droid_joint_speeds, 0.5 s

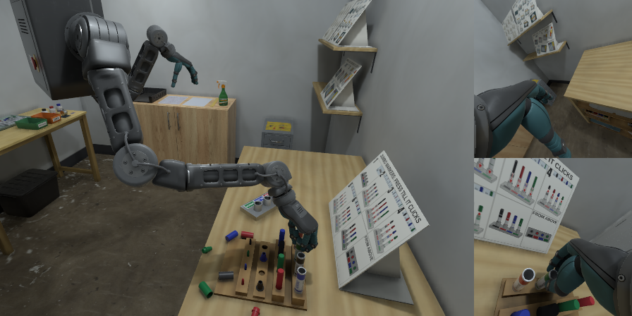R joints -12 32 25 81 2 -66 63, 348 -702 102, 0 1 -100, 16 -99 -1, 15, tips 15 31 124, 24 61 125, 6 61 125, -10 41 64. L joints 20 -7 -27 128 -15 -115 18, 454 70 421, 0 0 -100, -100 0 0, 96, tips 15 12 123, 21 -106 124, 4 -106 125, -13 -107 122. Torso joints 568. Camera -189 -1026 669, 59 67 -44, 76 -65 2

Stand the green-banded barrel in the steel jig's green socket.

[-0.07, 0.05, 0.10, 0.24, 0.08, -0.21, -0.06, 1.00, 0.001, 0.003, -0.002, 0.000, -0.003, -0.001, 0.000, -0.003, -0.001, 0.000, 0.000, -0.008, 0.00, 0.00, 0.00, 0.00, 0.00, 0.00, 0.00, 0.00, 0.000, 0.000, 0.000, 0.000, 0.000, 0.000, 0.000, 0.000, 0.000, 0.000, 0.000, 0.000, 0.001]
